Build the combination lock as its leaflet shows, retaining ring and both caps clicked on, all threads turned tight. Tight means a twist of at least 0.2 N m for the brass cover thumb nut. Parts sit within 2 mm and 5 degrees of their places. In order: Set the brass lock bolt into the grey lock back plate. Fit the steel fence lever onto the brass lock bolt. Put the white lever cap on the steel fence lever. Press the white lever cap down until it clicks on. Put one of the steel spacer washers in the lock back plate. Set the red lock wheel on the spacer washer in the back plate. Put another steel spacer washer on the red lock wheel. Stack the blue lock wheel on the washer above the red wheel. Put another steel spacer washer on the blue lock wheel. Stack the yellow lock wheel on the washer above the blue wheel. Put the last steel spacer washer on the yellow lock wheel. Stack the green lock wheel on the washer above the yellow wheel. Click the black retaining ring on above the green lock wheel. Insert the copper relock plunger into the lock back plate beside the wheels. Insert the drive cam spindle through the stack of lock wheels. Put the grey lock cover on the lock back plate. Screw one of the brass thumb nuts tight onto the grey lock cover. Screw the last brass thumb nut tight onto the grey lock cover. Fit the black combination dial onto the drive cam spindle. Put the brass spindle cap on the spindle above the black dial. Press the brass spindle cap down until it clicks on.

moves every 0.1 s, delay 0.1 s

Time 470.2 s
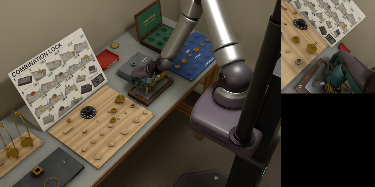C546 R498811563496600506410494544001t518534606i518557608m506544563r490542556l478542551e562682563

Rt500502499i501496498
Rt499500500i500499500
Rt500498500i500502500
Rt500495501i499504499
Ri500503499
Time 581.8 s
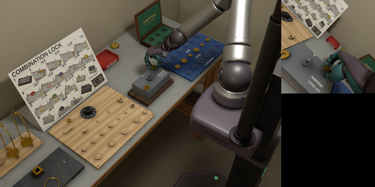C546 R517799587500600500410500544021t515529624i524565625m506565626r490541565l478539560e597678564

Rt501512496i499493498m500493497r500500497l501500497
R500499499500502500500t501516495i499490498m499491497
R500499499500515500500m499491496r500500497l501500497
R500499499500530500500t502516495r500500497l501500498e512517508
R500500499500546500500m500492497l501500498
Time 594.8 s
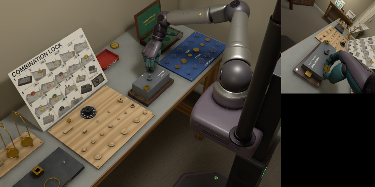C546 R517799587501600501436501423018t515530624i524562625m506563625r490543556l478542550e605714577

R500499499500562501500e524456482
R500499499500556501500
R500499499501544502500t501512497i499495498
R500498499501527502500t502514496i499494498m500494498
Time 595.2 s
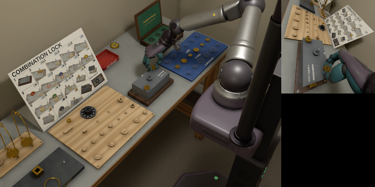C546 R517800587501600500401501484018t515530624i524562625m506563625r490543556l478542550e614701571

Rt502512497i499495499
Rt502511497i499496499m500495498
hold
hold
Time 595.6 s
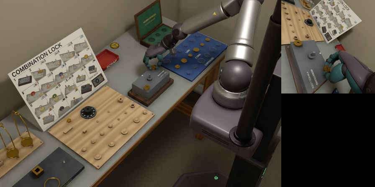C546 R517799587500600500400500507018t515530624i524562625m506563625r490543556l478542550e610692569

Rt501509498i499497499m500496499
Rt500503500i500499500m500498500
Rt500499500i500501500m500501500
Rt500497500i500503500m500503500
Ri500503500m500503500
hold
Ri500502500m500502500r500499502l500499501
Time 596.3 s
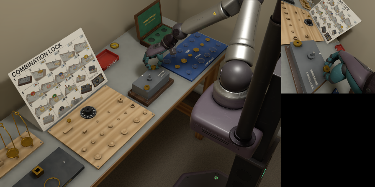C546 R517799587500600500400500507024t514527624i524565625m506566626r490543556l478542550e610691569

Rr500498504l500499503
R501500499500498500500i499502500l501498506
R500500499500486499500r500499506
R500500499500472500500l500500502
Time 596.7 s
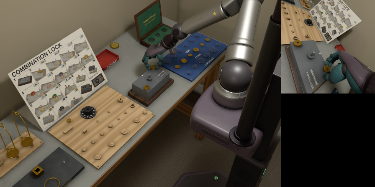C546 R517799587500600500400500507026t514526624i524567625m506568626r490541559l478540554e610692569

R500499500500455500500l500500502
R501499500500444500500r500500502
R501499500500437500500r500500502
R501499499499435500500r500500502l501500502
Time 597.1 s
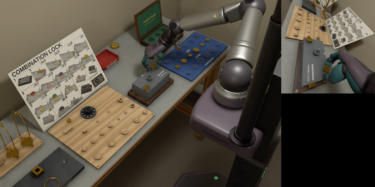C546 R516799587500600501406501465027t514526624i523568625m506568626r490541564l478539557e615709573

R500499499499434500500
R500499498499434500500
R499499498500433500500
R499499498500433499500
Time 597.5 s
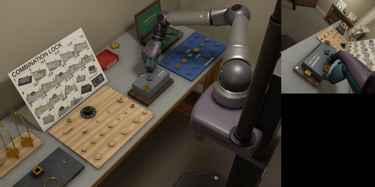C546 R517799588499600501456500410027t514526624i523568625m506568626r490541566l479539559e601721578

R499498498500433499500
R499499498500434499500
R499499499500434499500
R499499499501434499500e453480493
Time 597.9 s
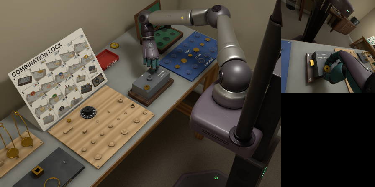C546 R516799587499600500531500405027t514526624i523568625m506568626r490541566l479539559e582722579

R499498499501433499500e457465489
R500498499502433499500
R500498499501433499500
R500499499501434499500
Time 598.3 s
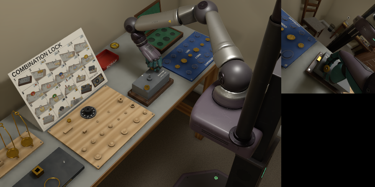C546 R516799587499600500588501453027t514526624i523568625m506568626r490541566l479539559e568713576

R500499499501434499500
R500499498501434499500
R501498498500434500500
R501498498500434500500
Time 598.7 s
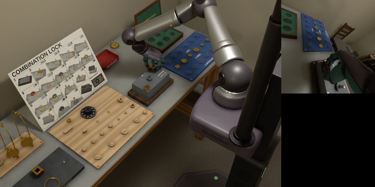C546 R516800587500600500596500527027t514526624i523568625m506568626r490541566l479539559e566704574

R501499499500434500500e527473496
R501499499501434500500
R501499499501434500500
R501499498500434500500e545478493
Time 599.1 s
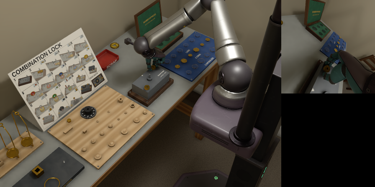C546 R516799587500600500550500587027t514526624i523568625m506568626r490541566l479539559e574694572

R502499498500434500500
R502499498500434500500e552484491
R502499499500434501500
R502499499500435501500
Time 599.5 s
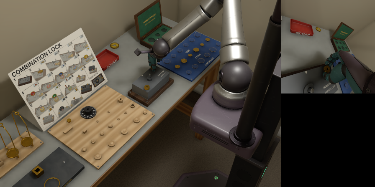C546 R516799587501600500476500597027t514526624i523568625m506568626r490541566l479539559e589687570

R502499499500440501500
R502499500500448501500
R502498500500465501500
R501498501500481501500
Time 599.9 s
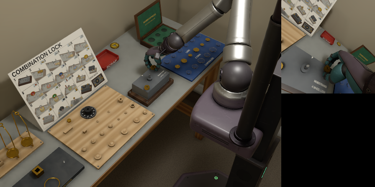C546 R516800587501600500419501558027t514526624i523568625m506568626r490541566l479539559e597681566

hold
hold
hold
hold
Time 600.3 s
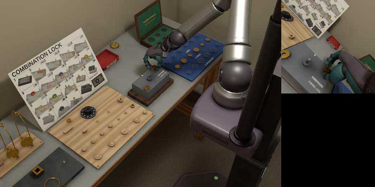C546 R517799587500600501410500543027t514526624i523568625m506568626r490541566l479539559e596679564

hold
Rt501504500i500495500m500495500
Rm500494500
Rt500504500i500495500m500494500
Rt500502499i500499499m500499499
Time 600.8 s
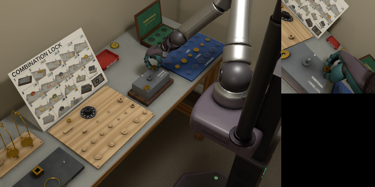C546 R517799587500600500410500544020t515528624i523564626m506564626r490541566l479539559e596679565

Rt501508498i500497499m500496498r500500499l500500499
Rt501515496i499494498m500493497r500500497l500500497
R501499499500502500500t502517495i499493498m499492497
R500499499500514500500i499492498m499492497r500500497l501501497e509509504
R500499499500529500500t501516495m500491497r500500497
R500499499500545500500m500492497l501501498
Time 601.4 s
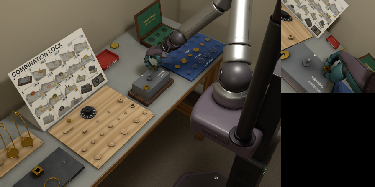C546 R517799587500600500412500547017t515530624i524562625m506563625r490541563l479540556e597679565

R500499499500556500500r500500497l500500498
R500499499500563500500e472521515
R500499499500566500500t503517495r500501497l500500498
R500499499501567500500e453521513
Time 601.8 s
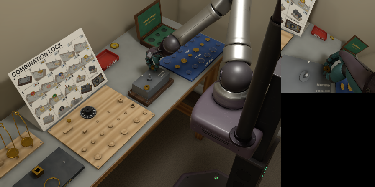C546 R516799587500600499452501588017t514530624i524562625m506563625r490540559l479540553e596686569

R500499499501567499500
R500499499501567499500r500501498l500501499
R500499498500567499500e455525506
R500499498500566499500
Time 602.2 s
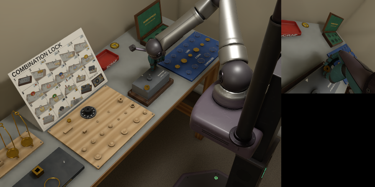C546 R516799587499600500526501597017t514530624i524562625m506563625r490542557l479541552e580693572

R500499498500566499500
R500499499500567499500e473529504
R500500499500567499500
R500500499500567500500
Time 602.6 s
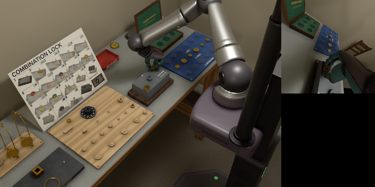C546 R516799587499600500586500552017t514530624i524562625m506563625r490542556l478541551e569702574

R500500499499567500500
R500500499499566500500
R500499499499566500500e509526507
R500499499500566500500
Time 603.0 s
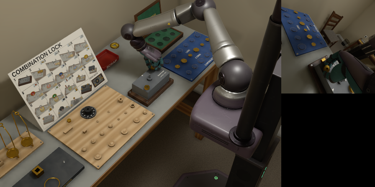C546 R516799587500600500597500477017t515531624i524562625m506563625r490542556l478541551e566710575

R500500499500566500500
R501500499500566500500t501511497i498494498m500494497r499501499
R501499499499566500500
R501499499499566501500m500494498
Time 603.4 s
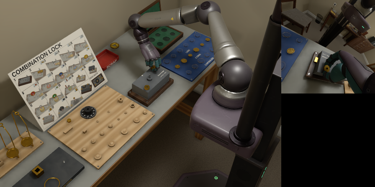C546 R516799587500600501554501416017t516530624i524563625m506563625r490542556l478541551e574716578

R500499499500566501500
R500499499500566501500
R501500499500566500500e563494493
R501499499499566500500e565495489
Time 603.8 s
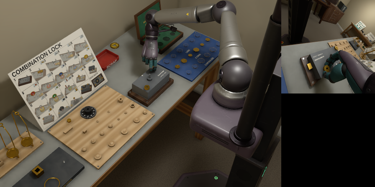C546 R516799587500600501481501402018t516530624i523563625m506563625r489543556l478541551e591716579

R501499499500566501500
R500499499500566501500t501513496
R500499499500566501500t501515495i499493498m500493497
R500500499500561501500t501517495i499492498m499492497e513451483
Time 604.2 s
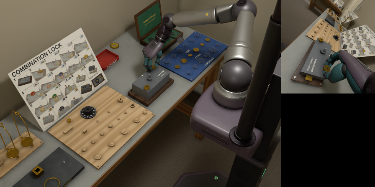C546 R517800587501600500418501442018t515530624i523563625m506563625r489543556l478541551e610711575

R500499498500553501500
R500499499501536502500
R500499499m500492497
hold
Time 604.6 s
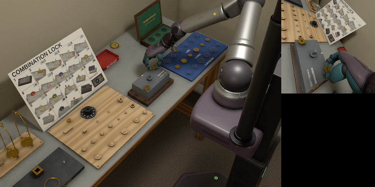C546 R517800587501600500400501501017t514530624i524562625m506563625r489543556l478541551e611694570

R500499499500502500500
hold
hold
hold
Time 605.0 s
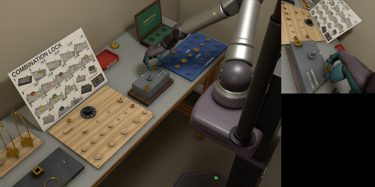C546 R517800587500600500400500507017t514530624i524562625m506563625r489543556l478541551e609691569

Rt502510498i499496499m500496499
Rt500501500i500499500m500499500
Rt500498500i500502500m500502500
Rt500496500i500504500m500504500
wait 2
Rt501500500i500502500m500502500r500498504l500499502
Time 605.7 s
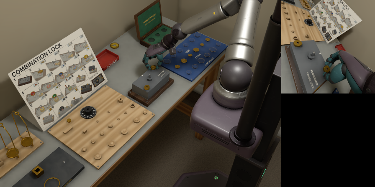C546 R516799587500600500400500507025t514526624i524566625m506566626r489543556l478541551e609691569

Rr500499503l501498505
R501500499500493500500r500499506l500499504
R501500499500479500500
R500499500500463500500l500500502
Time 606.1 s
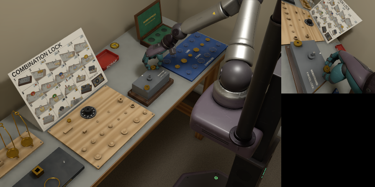C546 R516800587500600500400500506027t515526624i524568625m506568626r490541560l478540555e610692569

R500499500500449500500r500500502
R500498500500440501500r500500502l501500502
R501499500500436501500r500500502
R500499499499434501500r500500502l501500502
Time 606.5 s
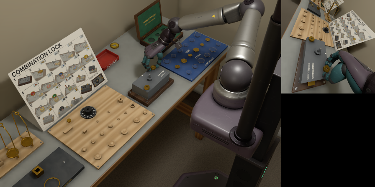C546 R516800587501600501410501456027t515526624i524568625m506568626r490541564l478540557e614711574

R500499499499434500500
R499499498500433500500r500499501
R500499498500433499500l500499501
R499499498500434499500
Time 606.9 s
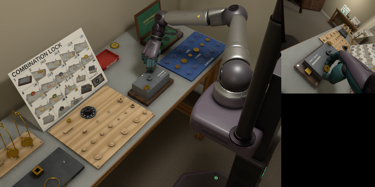C546 R517800588499600500465500406027t515526624i524568625m506568626r490541566l479540559e599721578

R499499498500434499500
R499499498500434499500
R499498498501433499500e451484494
R499498499501433499500e455473491
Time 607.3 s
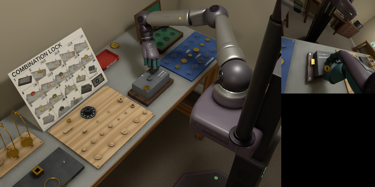C546 R516800587499600500539500408027t515526624i524568625m506568626r490540566l478539560e580721579

R499498499501433499500e461463488
R500498499501434499500
R500498499501434499500
R501499499501434499500
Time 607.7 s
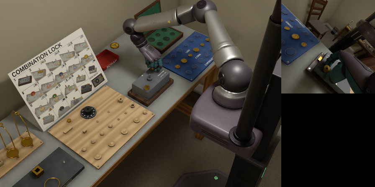C546 R516800587499600500592501461027t515526624i524568625m506568626r490540566l478539560e567712576

R500499499501434500500
R500499499500437500500
R501499498500443500500e513477496
R501499498500455499500
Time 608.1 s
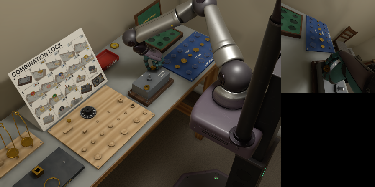C546 R516800587499600500594501535027t515526624i524568625m506568626r490540566l478539560e567702573

R501499498501473500500
R500499499501488500500
hold
hold
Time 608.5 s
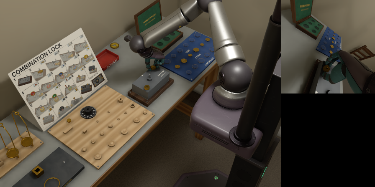C546 R516799587500600500572500569027t515526624i524568625m506568626r490540566l478539560e570698573

R501499499500500500500
Rt500505500i500495500m500494500
hold
Rt500505500i500495500m500494500
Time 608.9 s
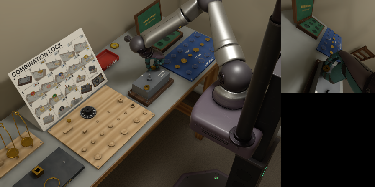C546 R516799587500600500572500569022t515528625i524566626m506565626r490540566l478539560e570697573

Rt500502499i500498499m500498498
Rt501508497i499495498m500495497r500500499l501501498
Rt501515495i499493497m500492496r500500497l501500497
R500499499500502500500t501516495i498491498m500491497l501500497
R500499500500514500500r500500497l501500497
R500499500500530500500r500500497
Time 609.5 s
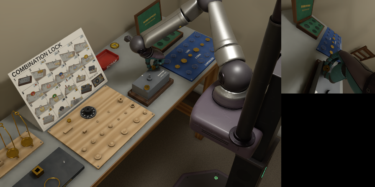C546 R516800587500600500572500569018t515531624i524564625m506563625r490540563l479539557e570698573

R500499500500547500500l500500498e487522504
R500499499500559500500r500500497l500500498
R501500499500565500500
R500499499500568500500t503516495r500501497l500501498
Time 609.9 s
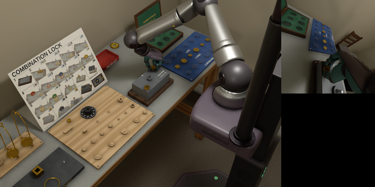C546 R516800587500600500595500531017t514531624i523563625m506563625r490540560l479539554e566703573

R501499499500569500500
R501499499499569500500
R501500499499569501500i499492497r500501499l500501499
R501499499500569501500e532517509
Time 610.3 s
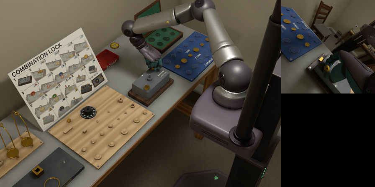C546 R516800587500600501589500454017t515531624i523563626m506563625r490541558l478540552e566711575

R501499499500569500500
R501499499499569500500r500501499l500501499
R501499499499569500500
R501499499500569501500e563500500
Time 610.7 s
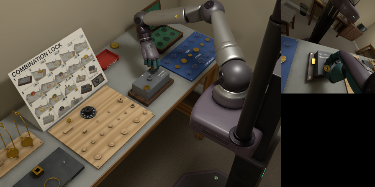C546 R516800587500600501529500404017t515530624i524563625m506563625r490541557l478541551e578715578

R501499499500569501500e568501496
R501499499500569501500e570500491
R500499499500564501500e563498488
R500499499500556501500
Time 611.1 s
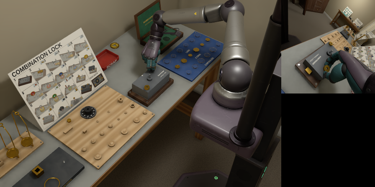C546 R517800587501600500451501413017t514531624i524563625m506563625r490542556l478542551e600715578

R500499499500538501500
Rt507516496r499501499
hold
Rt509516495
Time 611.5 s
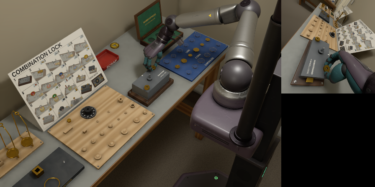C546 R517800587500600500415500447016t511531623i524562625m506563625r490542556l478542551e612712574

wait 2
R500499498t505509498i499496499m500496498
Rt500501500i500499500m500499500
Rt500498500i500502500m500502500
Rt500496500i500504500m500504500
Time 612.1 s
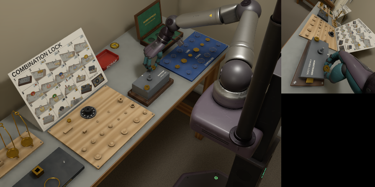C546 R517800588500600500415500448018t511530624i525563625m507563625r489543556l478542551e612712574

Rt502495500i500506500m500506500r500499502l500499501
Rt503496500r500499504l501498503
Rt503498500i499502500r500498507l501498506
Rl500500504
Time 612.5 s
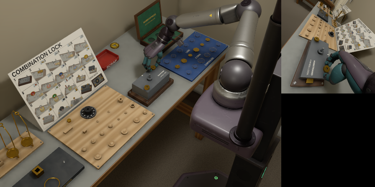C546 R517800587500600500414500448029t512525624i525569625m507569626r490542558l478541552e613712574

R500499499500494500500r500500502l500500502
R500499499500482500500t501500500r500500502l500500502
R500499499500467500500
R500499499500453500500r500500502
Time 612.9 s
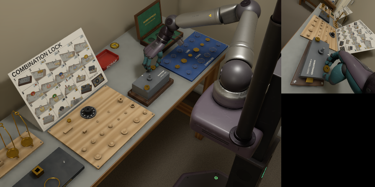C546 R517800587500600500418500443030t514524624i524569625m507570626r490541563l478540557e612713575

R500500499500448500500r500500502l501500501
R500499499500449500500
R500499499500459500500
R500498499500475499500l500499501
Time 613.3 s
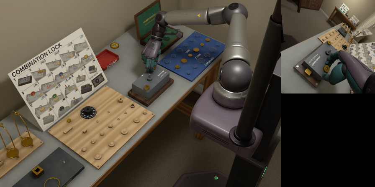C546 R516800588499600500460500408030t515524624i524569625m507570626r490540565l478540558e599719578

hold
hold
R501500499500499500500
hold
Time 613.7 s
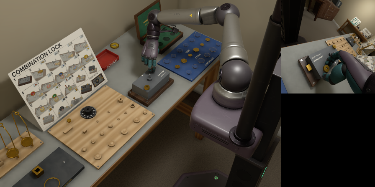C546 R516799588500600500480500402030t515524624i524569625m507570626r490540566l478539559e593720579

hold
Rt500504500i500496500m500494499
Rt500510500i500490500
Ri500496501m500495500
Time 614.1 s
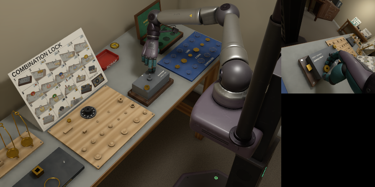C546 R516800588500600500481500402028t515525624i524568625m507568625r490540566l478539559e593720579

Rt500500501i500501500m500496500
Rt501503499i499496499m500498500
Rt502514495i499490497m499494497r500500498l501500498
Rt502522492i498487496m499491495r500500497
Rt502520493l501501497
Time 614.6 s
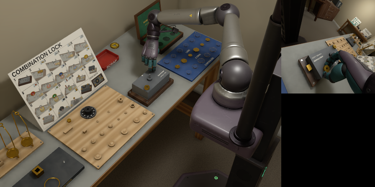C546 R516800588500600500481500402019t515530624i524563626m506564625r490540565l478539559e593720579

Rt502521493m500491497r500500497
Ri498488496r500500497l501501498
Rt502522492l500500498
R500499499500504500500i498487496m500491496r500500497l500500498
